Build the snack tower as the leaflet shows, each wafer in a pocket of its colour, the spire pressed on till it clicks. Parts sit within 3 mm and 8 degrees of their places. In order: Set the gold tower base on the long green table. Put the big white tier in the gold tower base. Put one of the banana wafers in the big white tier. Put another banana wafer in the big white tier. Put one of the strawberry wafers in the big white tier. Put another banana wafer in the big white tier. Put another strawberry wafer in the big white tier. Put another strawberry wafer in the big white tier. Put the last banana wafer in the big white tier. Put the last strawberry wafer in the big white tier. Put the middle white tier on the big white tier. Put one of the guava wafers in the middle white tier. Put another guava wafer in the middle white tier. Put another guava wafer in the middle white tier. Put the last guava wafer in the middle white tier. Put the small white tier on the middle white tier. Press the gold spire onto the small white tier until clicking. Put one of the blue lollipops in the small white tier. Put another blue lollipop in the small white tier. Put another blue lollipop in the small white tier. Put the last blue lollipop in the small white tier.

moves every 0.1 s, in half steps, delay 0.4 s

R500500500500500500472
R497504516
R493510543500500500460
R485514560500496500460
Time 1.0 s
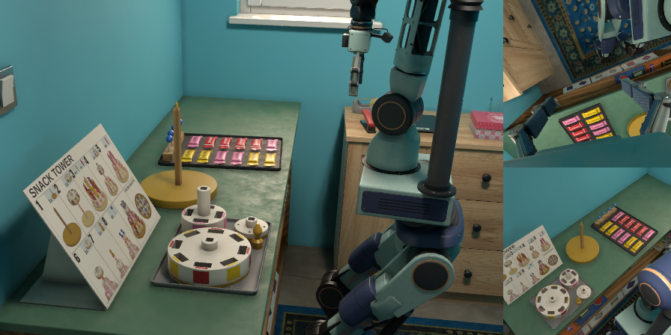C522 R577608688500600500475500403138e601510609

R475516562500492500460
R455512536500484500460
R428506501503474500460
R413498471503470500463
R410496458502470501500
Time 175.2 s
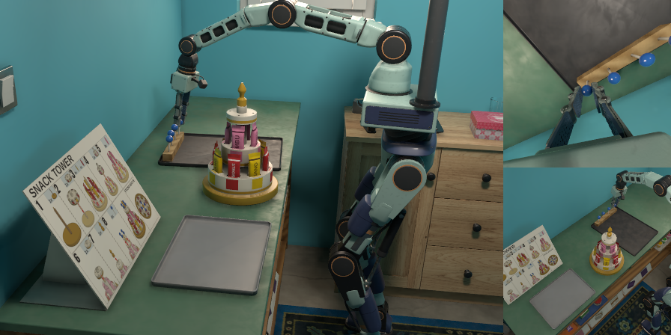C522 R434660764484598507462500407023e523558735

hold
hold
R502500501
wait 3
R500472500
R503440500
R520412491500498500500
R542400480501496498500
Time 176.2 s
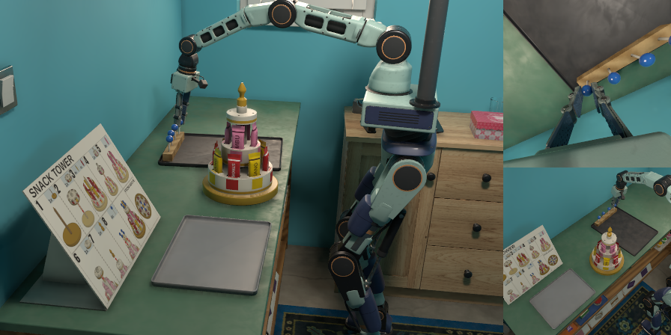C522 R434660764484598506462500407022e523558735

R562396471
R576400463501498498500
R582404459503498497500
R586408454501496496500
R587410449501496496500
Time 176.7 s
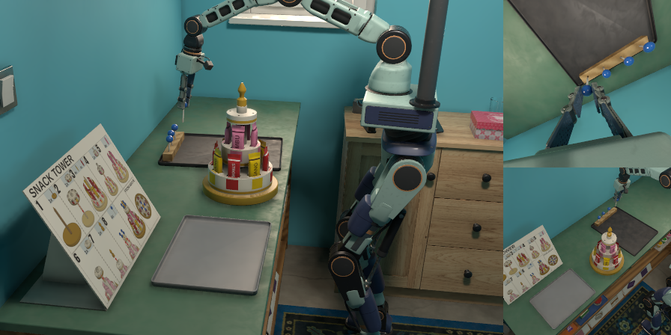C522 R442637761483598507464500407022e531534731

R587414447
R584416437501498496500
R583420429502496494500
R581426422504496495500
R578432416503496497500
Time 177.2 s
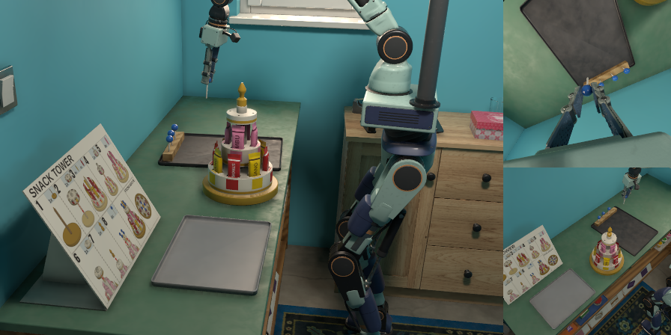C522 R466612748483598508466502406022e554506721

R571440408501496496500
R565448398501496496500
R556458386503496497500
R548468380503496497500
R536480372503496497500
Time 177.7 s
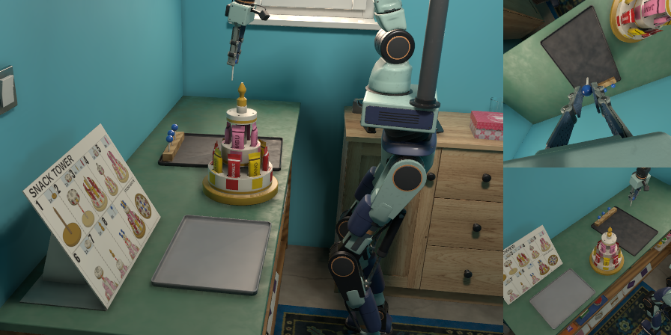C522 R487592726484598510470505405022e580492713

R527492368501496498500
R518506366501496498500
R513518366500496497500
R505530370500496497500
R499542381500496500500
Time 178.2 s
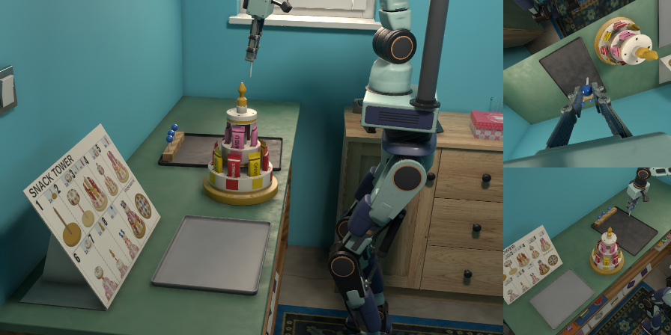C522 R499584693484598512473508404022e590489708

R498554413
R499556450499498502500
R499536479
hold
hold
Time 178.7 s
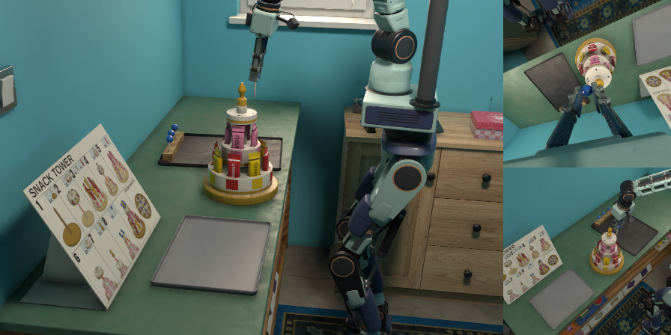C522 R500594660485598514476510403022e579494697

hold
hold
R497502500
R496504502
R496506502
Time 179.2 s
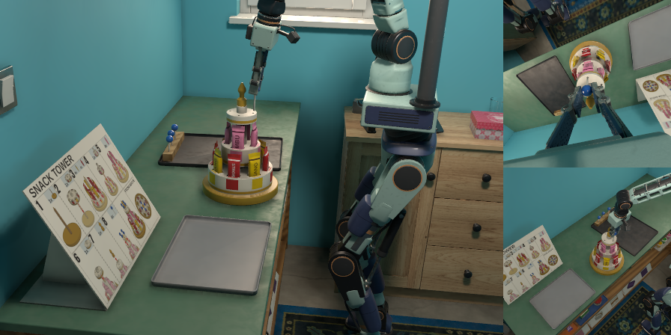C522 R500598658485598513477509403022e577495695

R499506502
R500506500
R500506500
R500506500
R500506500
R500506500
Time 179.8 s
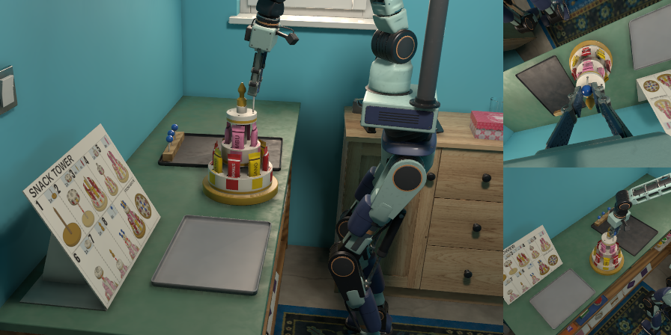C522 R500600658485598513477509403022e576495695

R500508500
R500510500
R500510500
R500510500
R500510500
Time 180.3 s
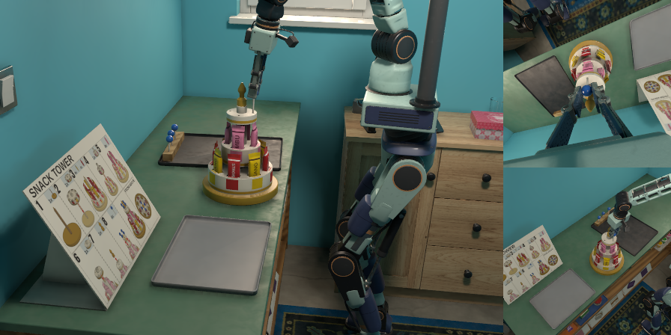C522 R500602658485598513477509403022e575496695

R499508502
R499506502
hold
hold
hold
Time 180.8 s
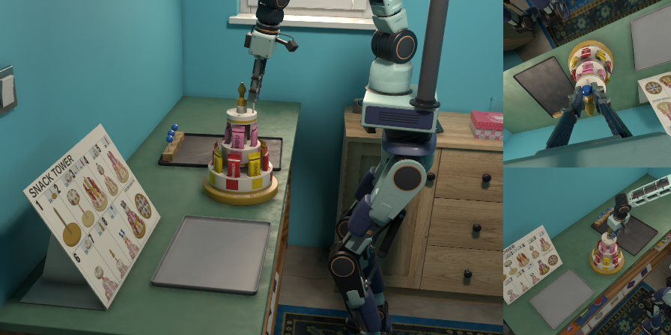C522 R499604658485598513477509403022e574496694

R500500500500500500511
hold
hold
hold
R501484498
R504458495
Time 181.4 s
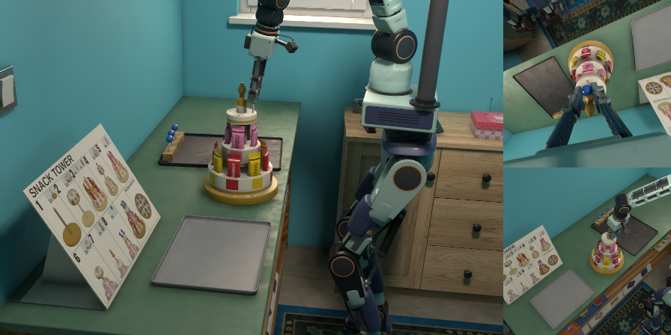C522 R499605658485598513477509403032e574496694

R490436500500504500507
R461426510498510499500
R426438522498516499500
R397460532498520499500
R384482542497522500500
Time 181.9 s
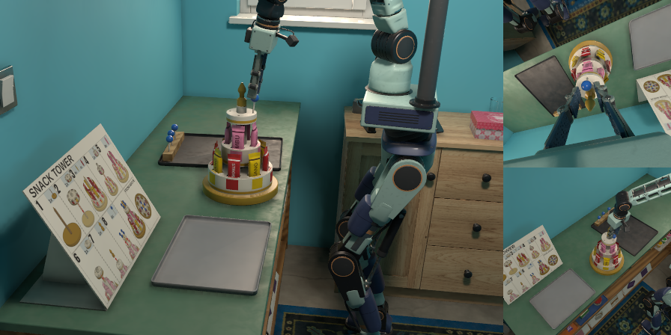C522 R499596658484598513476509403034e576495695

R380498553499524502500
R383510562499526502500
R388524569497528503500
R399538578497528503500
R412548583497528503500
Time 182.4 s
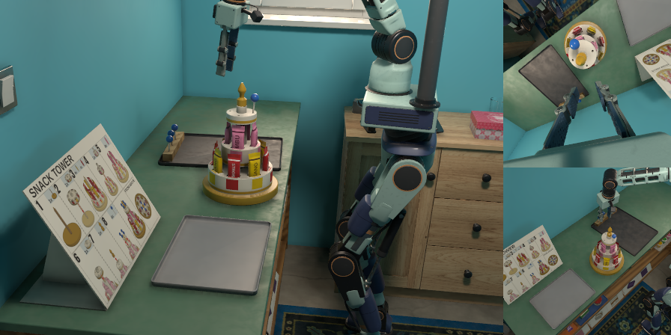C522 R472586667488598514458508410041e560504694

R423560589498528506500
R433568592498528506500
R446572595499526504500
R455578597499524504500
R465582598499524504500
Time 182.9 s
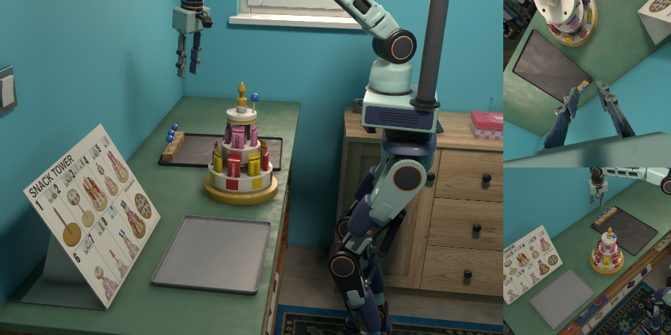C522 R446597689491598515435505424041e538523697

R473582597497522503500
R479584596497520503500
R483586597500520503500
R489586596500518503500
R493588595500516503500
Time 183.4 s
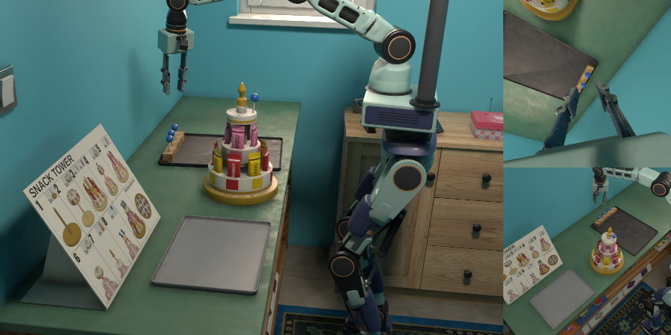C522 R435618715492599515419503441041e527538708

R495582589499516504500
R498572576500516503500
R500552554500512503500
R498522522
R499502504
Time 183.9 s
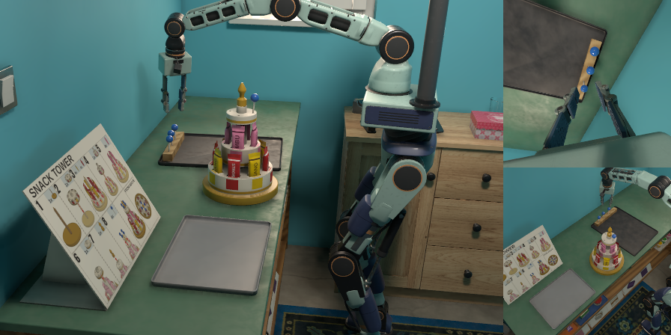C522 R432642741493599516410501456041e522552720

hold
hold
R497526503500500500497
R496550505
R496554505
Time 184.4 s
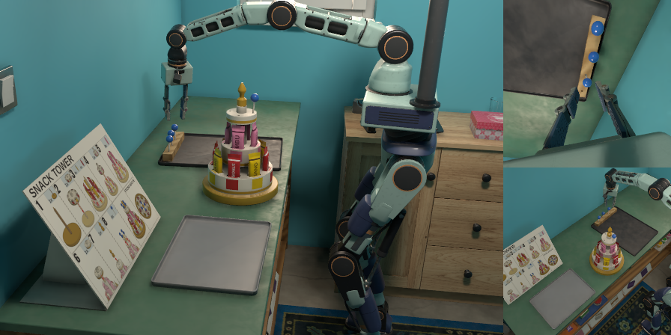C522 R432649749493598516408500461041e521557724

R497538503500500500500
R500520500
R500508500
hold
R500498500500500500481
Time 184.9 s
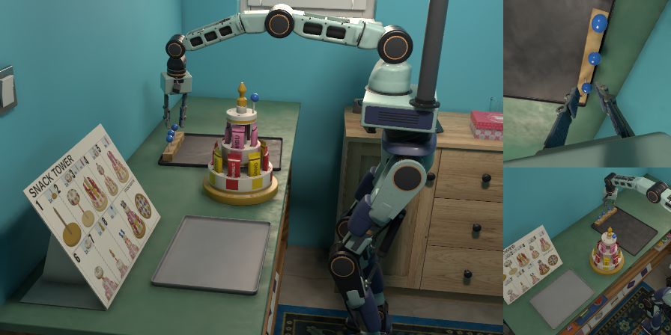C522 R431659749493598516408500461038e519565724

hold
hold
hold
hold
hold
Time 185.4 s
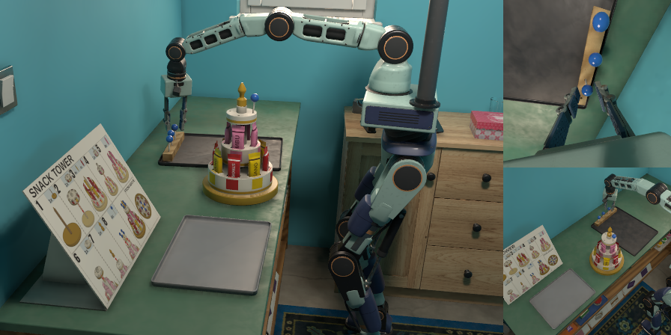C522 R431660749493598516408500461031e519566724

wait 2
R500472500
R500442497
R505412481498504499500
R510400459497510497500
R513394439496512499500
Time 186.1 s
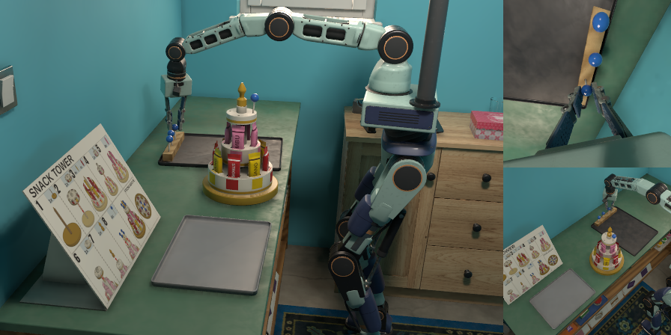C522 R431658749493598516408500461023e519564724

R519396425494512498500
R521400417493512497500
R522404410493512497500
R524412406493512497500
R528414405493514497500
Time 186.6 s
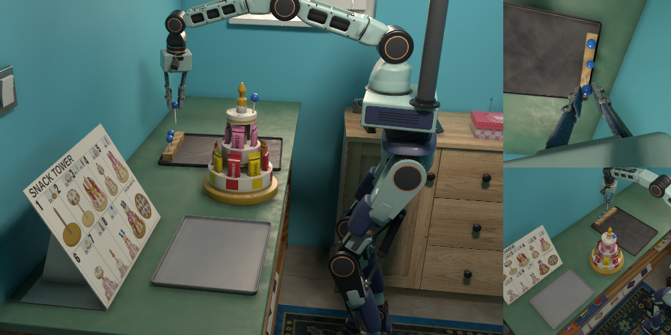C522 R434631737494599513405499468023e524546718

R532418400491514498500
R535422400493514499500
R539428398496516499500
R543432396496518499500
R551440395498518499500
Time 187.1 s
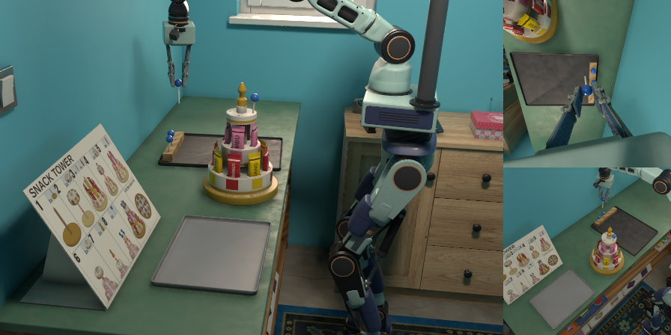C522 R441606711497600507402498480023e531531708

R559446396500518500500
R569458399504520501500
R580470400508522499500
R590490411514522499500
R597508419518520497500
